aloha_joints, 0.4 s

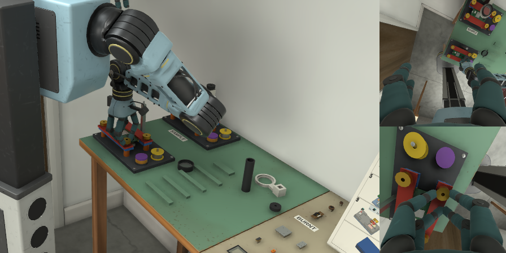R joints 35 30 -76 123 -139 99 83, 282 -53 69, 0 0 -100, -100 1 0, 19, tips 19 -17 130, 19 18 131, -19 5 130, -19 -5 130. L joints 128 36 -97 104 -57 97 -22, 397 108 438, 0 0 -100, 0 -100 0, 112, tips 19 66 131, 19 -66 131, -19 -66 131, -19 66 131. Torso joints 756. Base. Camera -736 -825 759, 79 42 -45, 50 -86 8
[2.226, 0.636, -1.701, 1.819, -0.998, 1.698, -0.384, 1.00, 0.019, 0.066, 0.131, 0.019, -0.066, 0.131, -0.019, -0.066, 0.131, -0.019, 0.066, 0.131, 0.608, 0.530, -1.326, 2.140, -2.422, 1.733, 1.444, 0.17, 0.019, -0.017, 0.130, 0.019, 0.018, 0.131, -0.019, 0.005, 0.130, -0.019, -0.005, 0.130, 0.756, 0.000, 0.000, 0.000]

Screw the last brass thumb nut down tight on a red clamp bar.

[2.227, 0.634, -1.700, 1.817, -0.996, 1.700, -0.384, 1.00, 0.019, 0.066, 0.131, 0.019, -0.066, 0.131, -0.019, -0.066, 0.131, -0.019, 0.066, 0.131, 0.538, 0.541, -1.214, 2.120, -2.441, 1.755, 2.438, 0.03, 0.019, 0.002, 0.122, 0.019, -0.013, 0.115, -0.019, -0.021, 0.112, -0.019, 0.021, 0.112, 0.755, 0.000, 0.000, 0.000]
